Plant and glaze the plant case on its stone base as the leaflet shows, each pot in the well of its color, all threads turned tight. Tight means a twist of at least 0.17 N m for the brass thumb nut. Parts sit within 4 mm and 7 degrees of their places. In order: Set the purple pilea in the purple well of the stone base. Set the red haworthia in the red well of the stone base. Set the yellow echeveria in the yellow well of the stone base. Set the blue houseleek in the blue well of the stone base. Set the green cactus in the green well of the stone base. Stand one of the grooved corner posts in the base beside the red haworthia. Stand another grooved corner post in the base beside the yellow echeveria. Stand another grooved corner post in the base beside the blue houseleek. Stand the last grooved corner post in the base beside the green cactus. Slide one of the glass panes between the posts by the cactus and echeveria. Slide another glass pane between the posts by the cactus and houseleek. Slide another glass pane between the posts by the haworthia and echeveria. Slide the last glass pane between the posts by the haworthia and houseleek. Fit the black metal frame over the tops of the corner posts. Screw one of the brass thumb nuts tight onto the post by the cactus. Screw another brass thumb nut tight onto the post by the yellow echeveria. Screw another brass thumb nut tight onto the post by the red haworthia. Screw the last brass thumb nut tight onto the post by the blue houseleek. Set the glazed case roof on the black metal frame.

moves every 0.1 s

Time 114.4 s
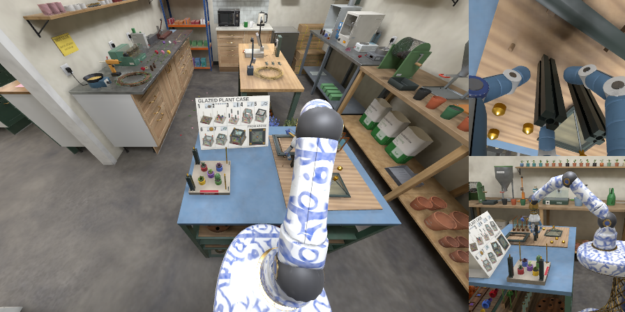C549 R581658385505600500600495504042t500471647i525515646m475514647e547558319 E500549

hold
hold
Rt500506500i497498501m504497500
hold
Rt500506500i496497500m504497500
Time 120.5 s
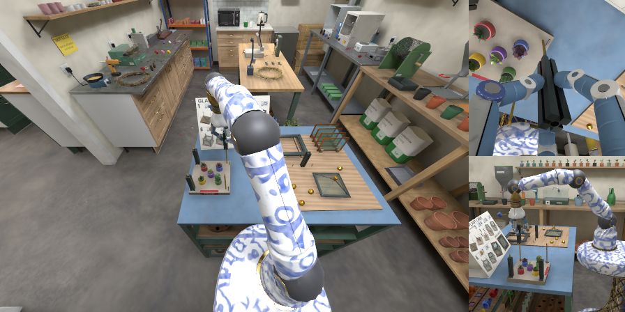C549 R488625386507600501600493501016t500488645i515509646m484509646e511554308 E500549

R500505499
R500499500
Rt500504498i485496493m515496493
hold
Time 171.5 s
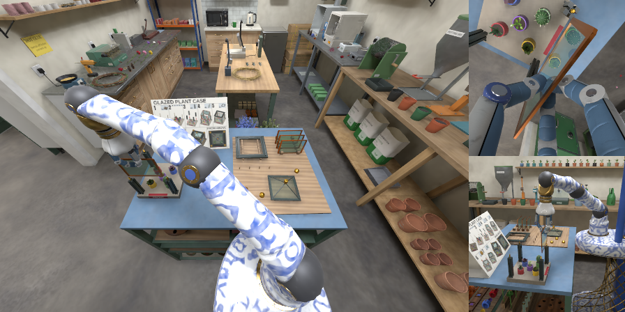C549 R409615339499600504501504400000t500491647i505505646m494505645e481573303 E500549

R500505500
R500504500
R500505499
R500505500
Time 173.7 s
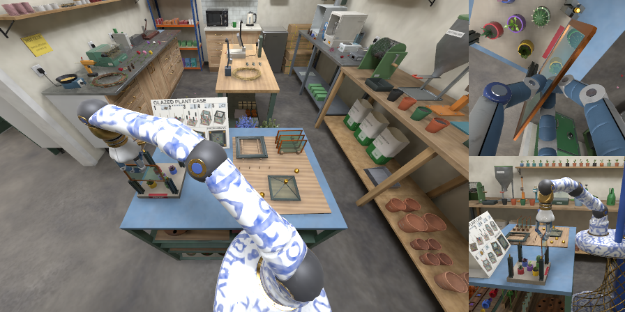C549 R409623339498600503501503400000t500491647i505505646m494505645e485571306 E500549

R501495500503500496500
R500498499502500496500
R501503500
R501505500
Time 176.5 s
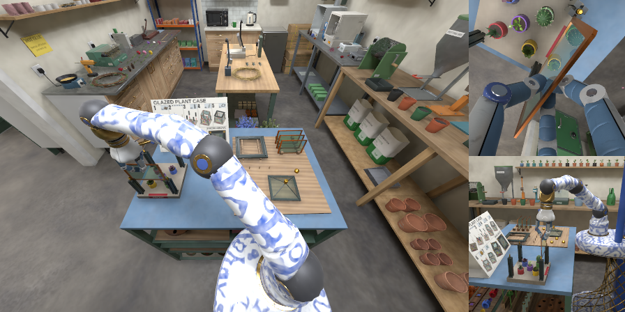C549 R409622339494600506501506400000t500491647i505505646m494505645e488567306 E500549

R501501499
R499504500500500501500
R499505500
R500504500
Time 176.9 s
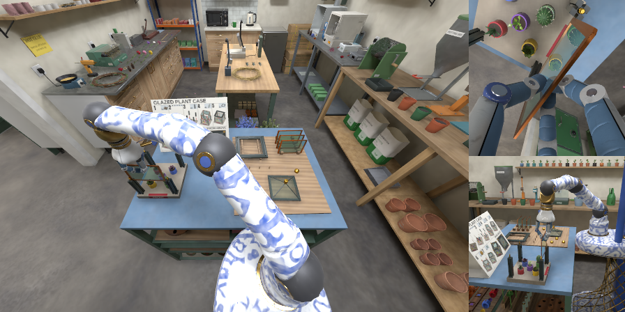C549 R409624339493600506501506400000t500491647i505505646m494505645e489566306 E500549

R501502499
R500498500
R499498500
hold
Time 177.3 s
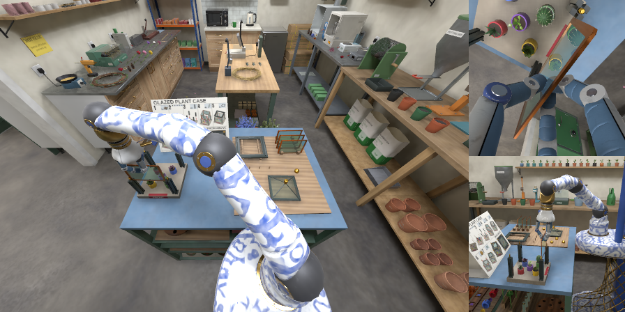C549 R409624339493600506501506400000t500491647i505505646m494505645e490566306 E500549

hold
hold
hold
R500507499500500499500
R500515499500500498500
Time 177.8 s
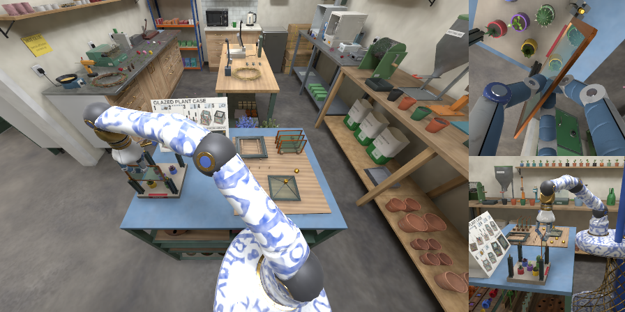C549 R409624339493600506501506400000t500491647i505505646m494505645e489566306 E500549

R499524500500500498500
R497534501500500497500
R495538501500500497500
R499530500500500497500
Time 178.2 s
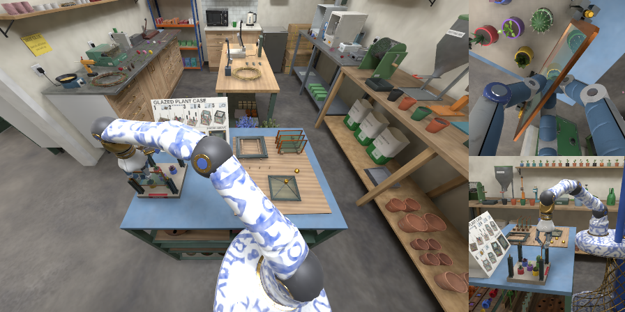C549 R409637339497600506501506400000t500491647i505505646m495505645e488570307 E500549

R501527499
R500527500
R500521500
R501514500
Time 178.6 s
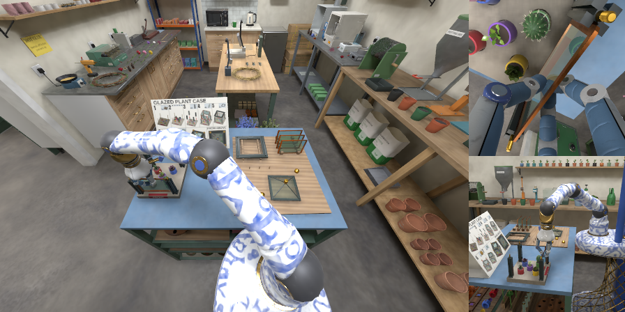C549 R409648339499600506501506400000t500491647i505505646m495505645e486573309 E500549

R500507500
hold
hold
hold
hold
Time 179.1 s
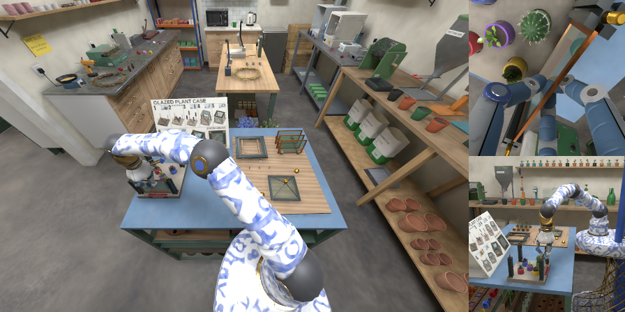C549 R409650339499600506501506400000t500491647i505505646m495505645e486574310 E500549

Rm516489488
R500498500t500511493i489492491m510492492
Rt500499498i501499498m498499499
R500496500t500491500i510504501m490504502
R501489500t500490500i511505501m489505502
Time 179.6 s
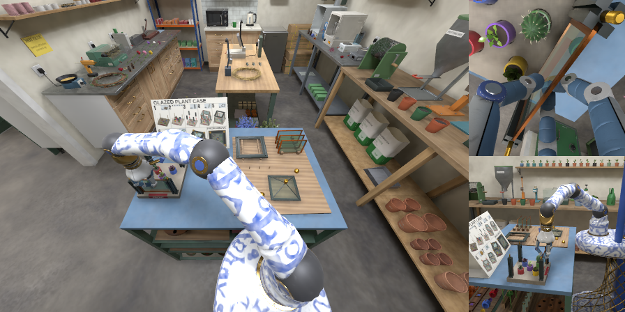C549 R408649339499600506501506400005t500488646i508505645m493505645e486573309 E500549

R501479500t500491500
R503471501500503500500t500496500
R508467503500506500500
R521470508499510501500t500501500
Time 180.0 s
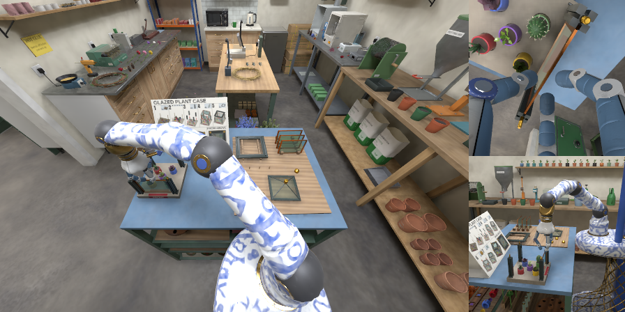C549 R411636340499600506495506400023t500480646i517510646m484510647e488569308 E500549

R535477514499514501500
R545486518499518500500
R549493520499521500500
R551498520499523501500
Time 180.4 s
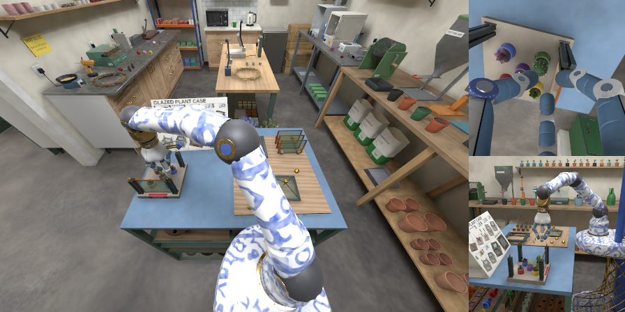C549 R430631348498600505467505406023t500481646i517510646m484510647e502558308 E500549

R552500520499524501500
R552501520498525500500
R552502520498526500500
R551502521499527500500
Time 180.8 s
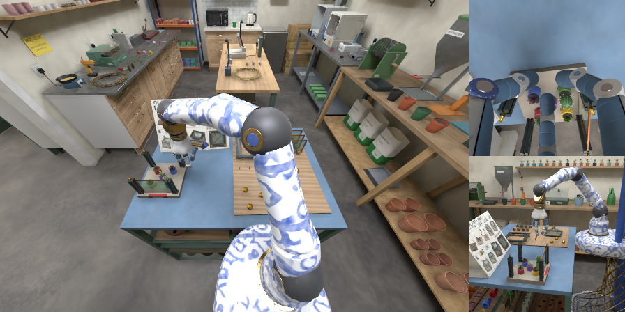C549 R450632356499600504438502421023t500481646i517510646m484510647e515550306 E500549

R551501520499527500500
R551501520499528500500
R551502520499529500500
R552502520498530500500
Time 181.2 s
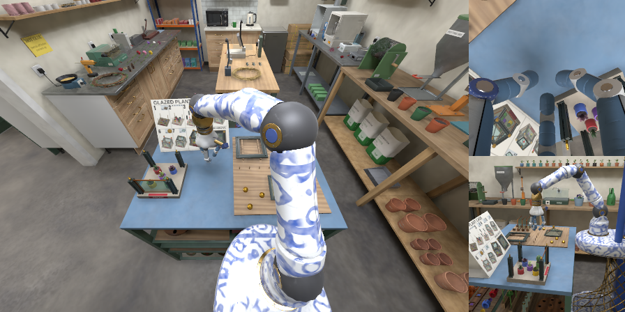C549 R475633366499600503409500459023t500481646i517510646m484510647e524546304 E500549

R551502520498530500500
R551501521499530500500
R551501521499530500500
R551502521499530500500
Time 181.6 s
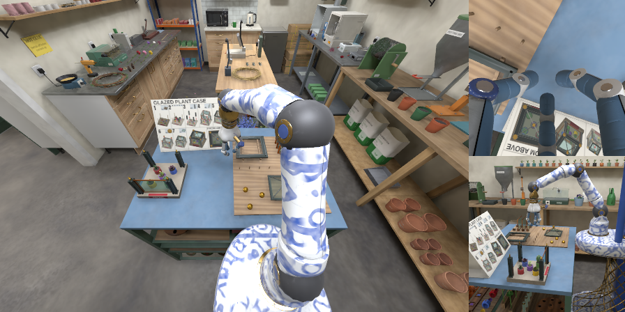C549 R497633375499600501400499503023t500481646i517510646m484510647e531546305 E500549

R551502521499531499500
R551501520499531499500
R551502520499530499500
R551502521500529499500
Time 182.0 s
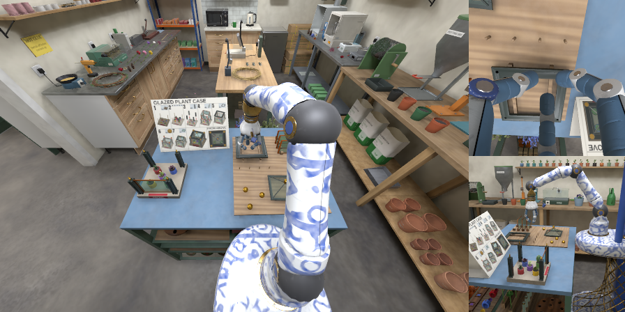C549 R519634384499600499412500548023t500481646i517510646m484510647e536547308 E500549

R551502521500529499500
R551502520499528499500
R551502521499527499500
R551502521500526499500
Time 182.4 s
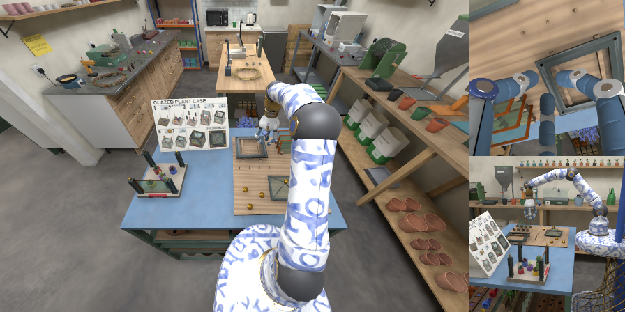C549 R541635394500600498439502579023t500481646i517510646m484510647e542553314 E500549

R551502520500526499500
R551501520500524499500
R551502521499523499500
R551502521500522499500
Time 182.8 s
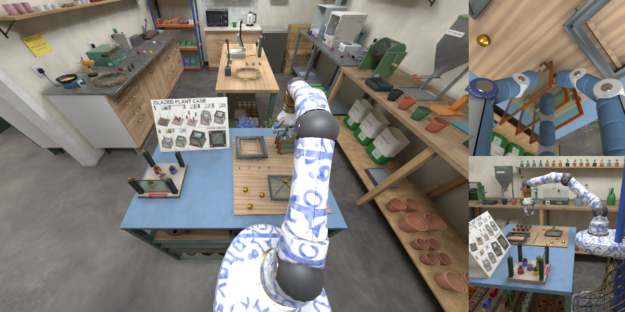C549 R563636403500600497471503596023t500481646i517510646m484510647e549562323 E500549

R550503520500520499500
R543504517500516499500
R534507514500512499500
R520511508500507499500
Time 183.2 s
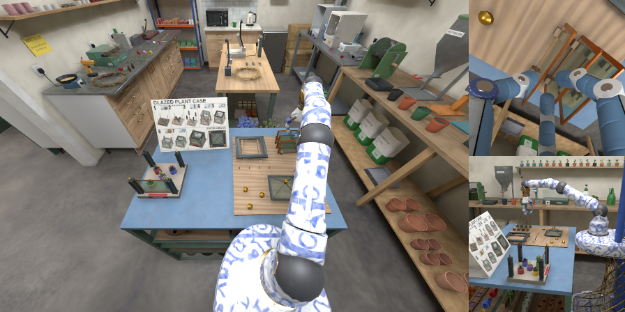C549 R579638409500600496492504600023t500481646i517510646m484510647e558579333 E500549

R508512504500503499500
R502507501
hold
R500500500501500500500
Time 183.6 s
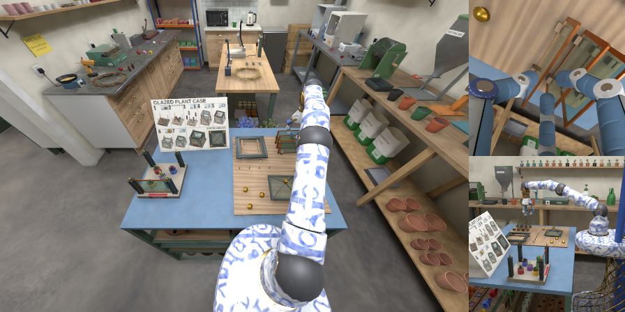C549 R581641410500600496494504600023t500481646i517510646m484510647e559582334 E500549

hold
hold
R500507500500501500500
R501515501
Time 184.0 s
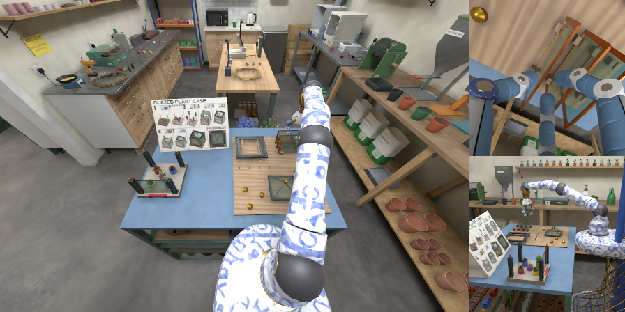C549 R581643410500600497495503600023t500481646i517510646m484510647e559581334 E500549

R501521501500501500500
R500524500
R500520500
R500513500
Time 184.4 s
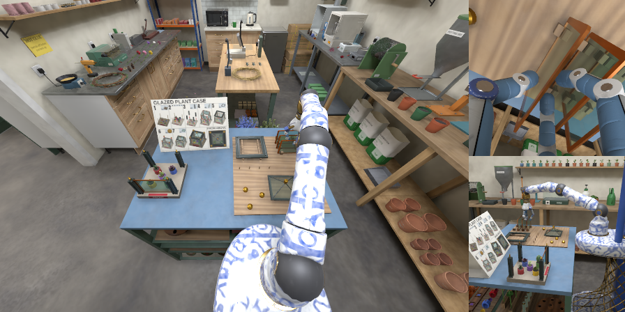C549 R581651410500600496496504600023t500481646i517510646m484510647e559583334 E500549

R500506500
hold
hold
R500500500t500502500i498499500m502498500
Rt500504500i496498500m504497500
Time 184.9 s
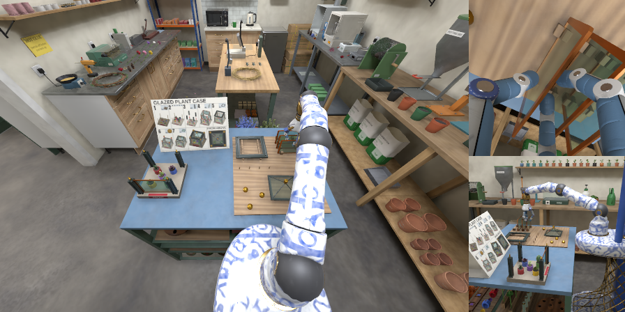C549 R581653410500600497496503600021t500482646i516510646m484509647e559583334 E500549

Rt500504500m504497500
Rt500504500i496498500m505497500
Rt500504500i496497500m505497500
Rt500504500i496497500m505497500
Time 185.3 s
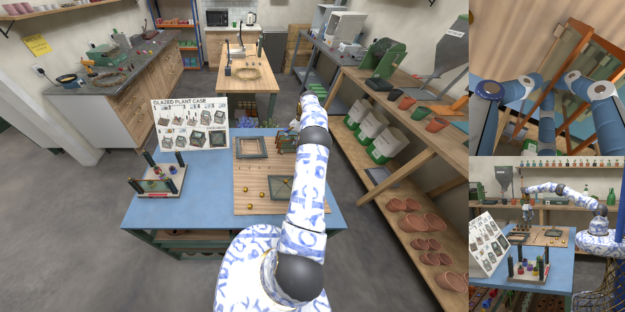C549 R581653410500600497496503600010t500487646i512507647m490506647e559583334 E500549

Rt500504500i496497500m505497500
Rt500504500i496498500m505497500
Rt500499500i496498500m501500499
Ri495497500
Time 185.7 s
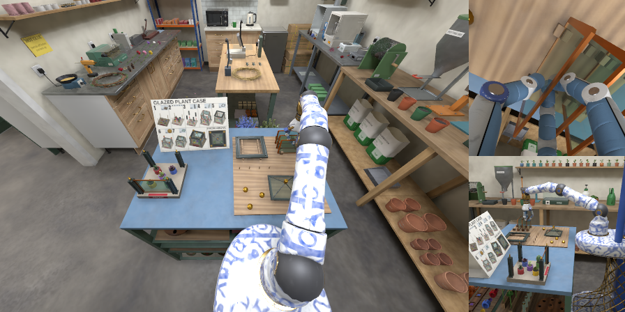C549 R581653410500600497496503600005t500488647i508505647m492505647e559583334 E500549

Ri495497500m499500499
Rt500508497i493495495m509494495
Rt500515493i486492489m517490490
Rt500519490i482489484m522487485
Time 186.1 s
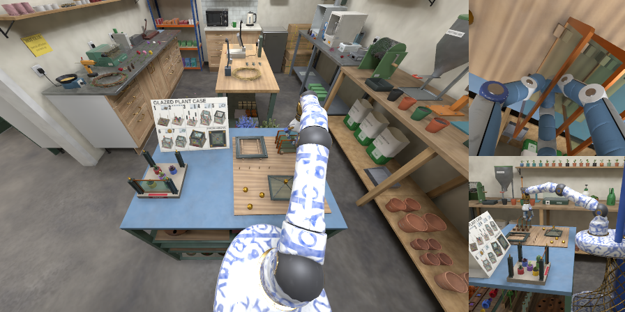C549 R581653410500600497496503600000t500490646i506504646m494504646e559583334 E500549

R500498500t500517491
R500493500i482489486
R500487499
R498479499500499500500
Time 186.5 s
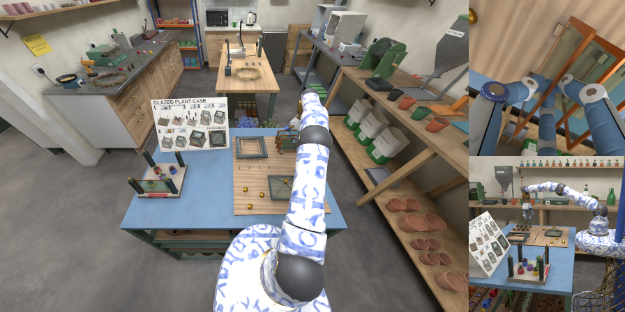C549 R581650410500600497496503600000t500490646i506504646m495504646e559582334 E500549

R494473498500498500500
R481473494500495500500
R468477490500492500500
R458482486500490500500
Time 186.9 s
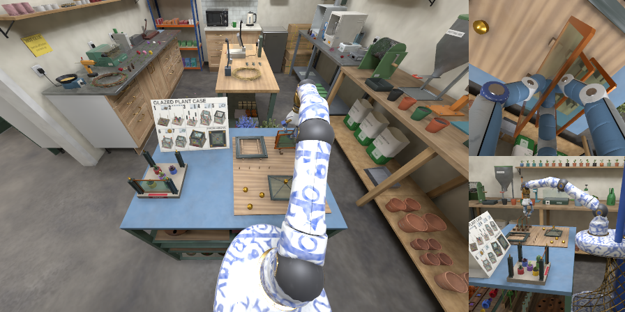C549 R572639407501600497487503599000t500490646i506504646m495504646e555573331 E500549

R453486485500489500500
R451489484500488500500
R450490484499487500500
R451490484499486501500
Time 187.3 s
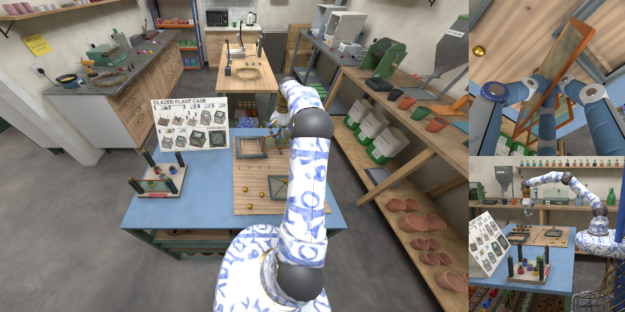C549 R550635400501600497469503595000t500490646i506504646m495504646e545560322 E500549

R451490484500486501500
R451490484500485501500
R450490484500485500500
R451491485500484500500
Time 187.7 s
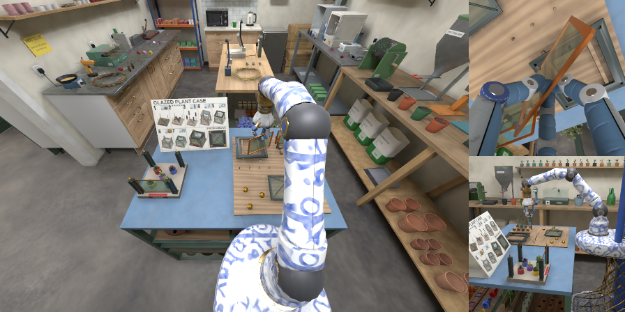C549 R529631393502600498448502586000t500490646i506504646m495504646e537553315 E500549

R451490485499484501500
R451490484499484501500
R451490484500484500500
R451490484500484500500
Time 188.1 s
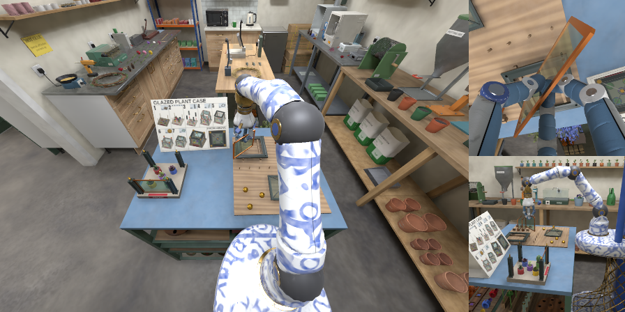C549 R510627387502600498431502573000t500490646i506504646m495504646e531550310 E500549

R451491484499483501500
R451490485500483501500
R452490485500484500500
R451490484500484500500
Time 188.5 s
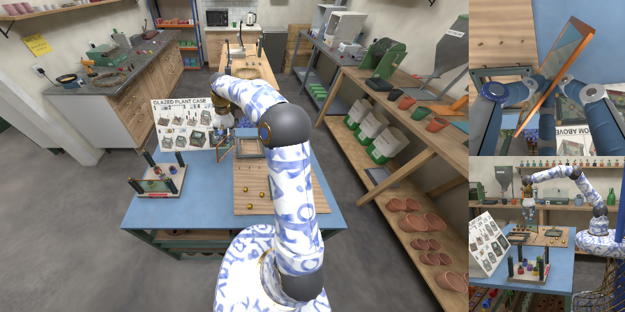C549 R489623380502600499416503554000t500490646i506504646m495504646e524549308 E500549

R451491485500484500500
R451490485500485500500
R451490485499486501500
R451490485500486501500
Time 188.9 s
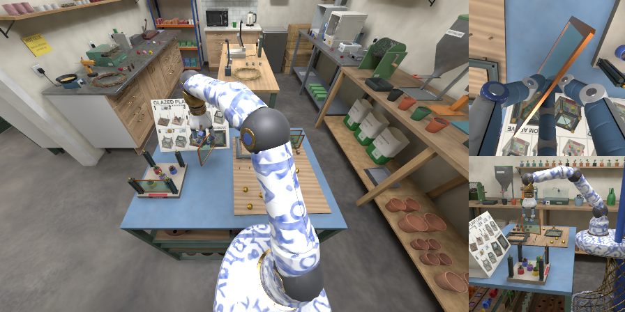C549 R465619372502600499405503530000t500490646i506504646m495504646e515552309 E500549

R451491484500486500500
R451491484500487500500
R451491485500487500500
R452491485500488501500
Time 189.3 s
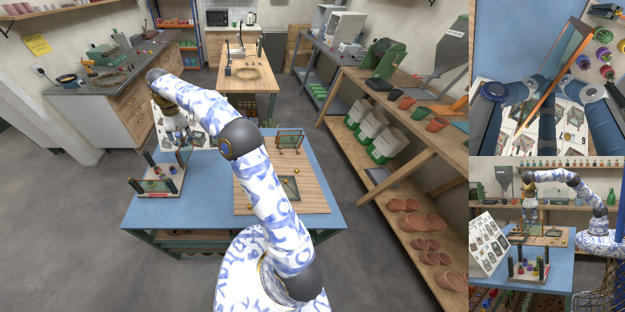C549 R444615365503600500401503511000t500490646i506504646m495504646e503559310 E500549

R454491486500490501500
R461495487500492500500
R470500490500494500500
R482506495500496500500
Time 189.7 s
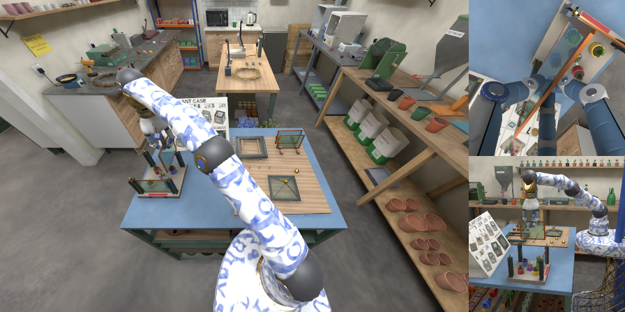C549 R428613360503600500400503499000t500490646i506504646m495504646e489571311 E500549

R493509498
R498506500
hold
hold
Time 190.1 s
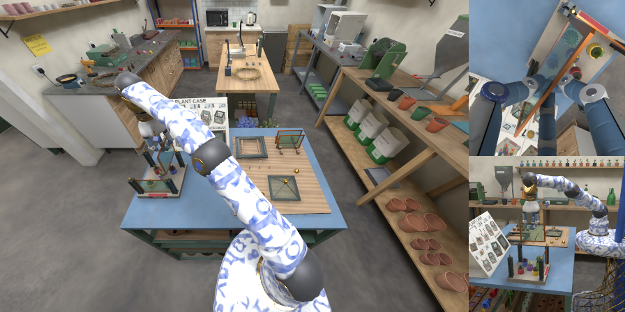C549 R427616360503600500400503499000t500490646i506504646m495504646e487573311 E500549

hold
hold
hold
R500505499502500500500
R499510498503501499500
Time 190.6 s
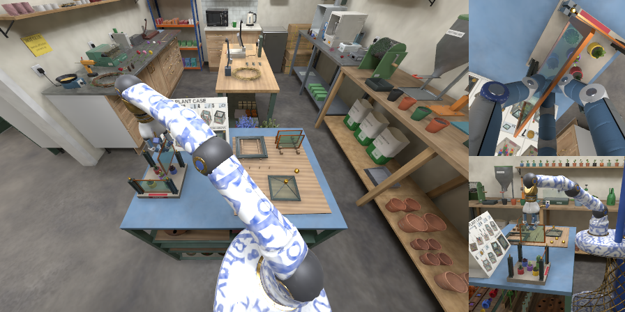C549 R427618360503600502400503499000t500490646i506504646m495504646e488572310 E500549

R500511498503501499500
R500511500
R501506500
hold
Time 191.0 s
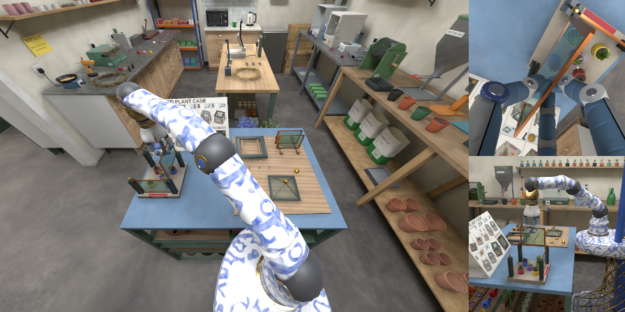C549 R427621359504600503400504500000t500490646i506504646m495504646e489569309 E500549

hold
hold
R500499500
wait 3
R501500500
R501502500
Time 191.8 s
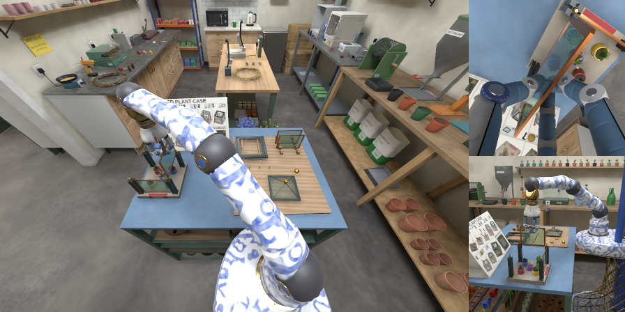C549 R427621359504600503400504500000t500490646i506504646m495504646e490569309 E500549

R500504500
R500505500
R500505500
R501504500
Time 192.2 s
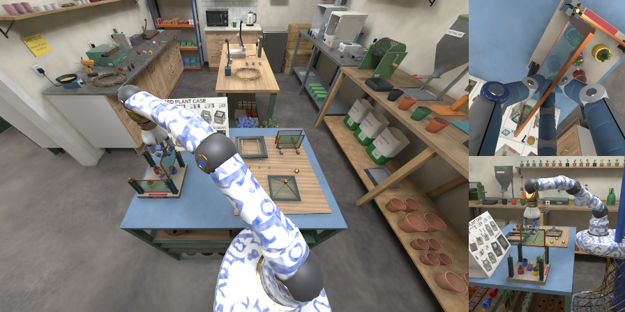C549 R427624360504600503400504500000t500490646i506504646m495504646e490569309 E500549

R500503499
R500501499
hold
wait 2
R500500500
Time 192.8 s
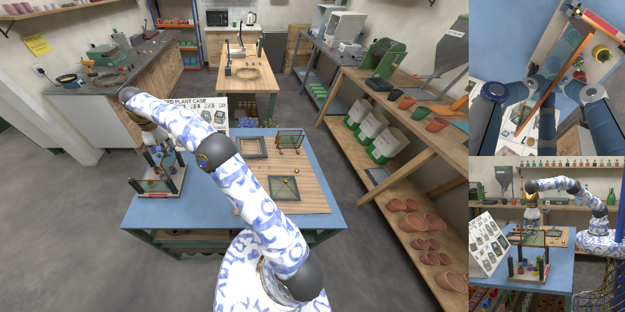C549 R427625359504600503400504500000t500490646i506504646m495504646e490568309 E500549

R500506500
R500514500
R500522500
R500527500
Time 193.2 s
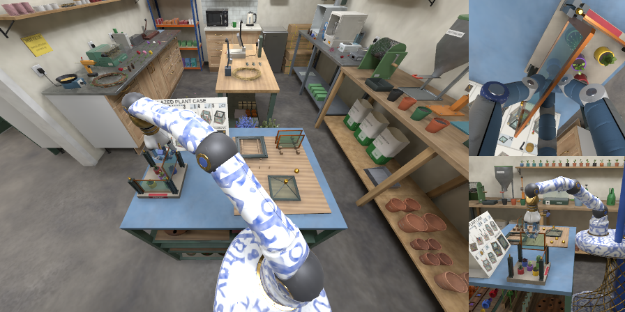C549 R427630360504600503400504500000t500490646i506504646m495504646e490568310 E500549

R500528500
R500528500
R500529500
R499527500
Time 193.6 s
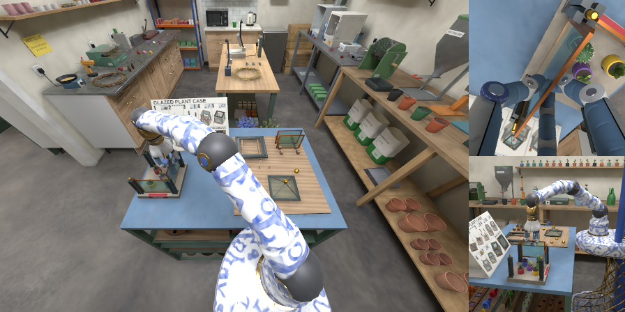C549 R427643360504600503400504500000t500490646i506503646m495504646e490570311 E500549

R500521500
R500513500
R500506500
hold
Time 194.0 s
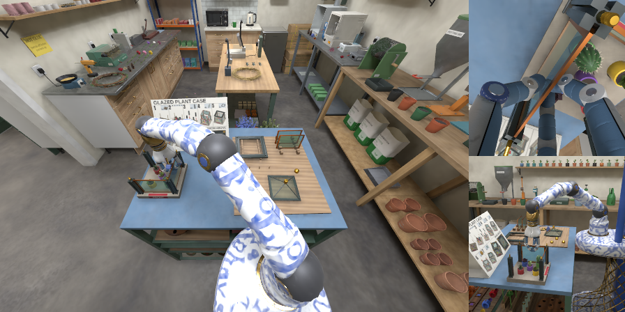C549 R427650360504600504400504500000t500490646i506503646m495503646e490571312 E500549

hold
Rt500508496i491494494m510494494
Rt500501500i499500500m501500500
R499500500t500499500i501500500m499500500
R500498500t500499500i501501500m499501500
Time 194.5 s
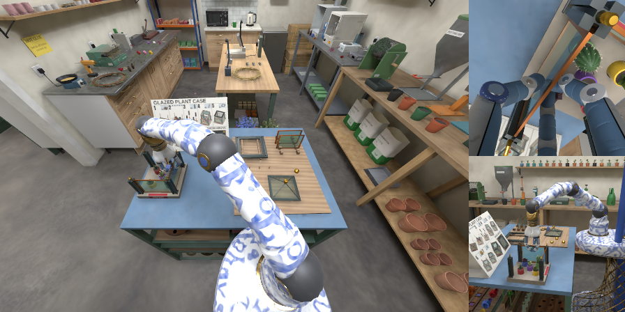C549 R427649360504600504400504500002t500489647i507504646m494504646e490571312 E500549

R500491500t500498499i502501499m498501499
R500481500t500498499i502501499m498501499
R502473500500501500500t500492499i508504500m492504500
R506470502500502500500t500493500m492504501
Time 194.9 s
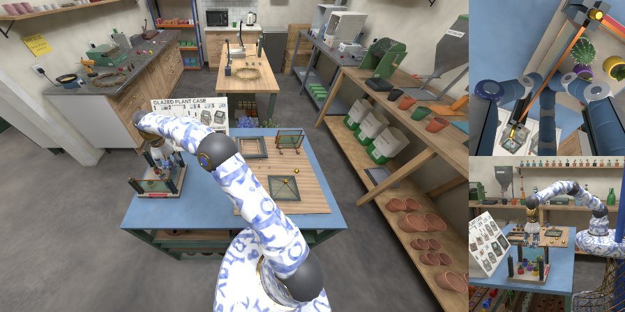C549 R427642360504600504400504500009t500485646i510506646m491506645e491569311 E500549

R519476507501504500500t500496500
R532484512501507500500m496502501
R542491516501509500500i502501500
R547496518501511501500
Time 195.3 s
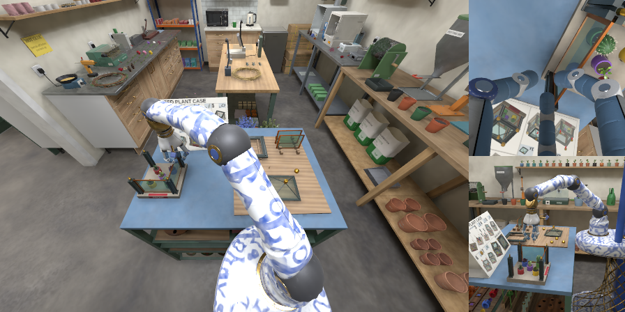C549 R439635365504600505401503510021t500481646i516509646m484509647e499562310 E500549

R549499518501512501500m499500500
R551500519501513500500
R550501519502513500500
R549501519502513501500
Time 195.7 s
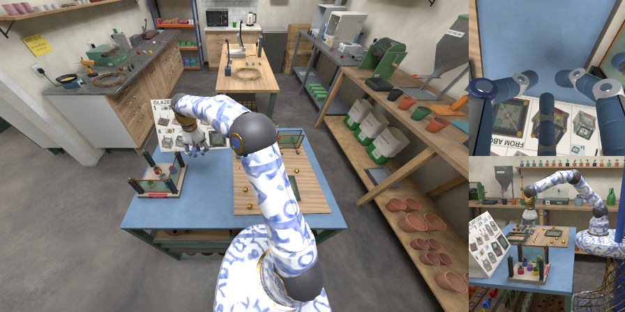C549 R460635373503600506404501528022t500481646i517509646m484509647e511554309 E500549

R550500518502514501500
R550500518501515501500
R550500519502516501500
R550501519502516502500
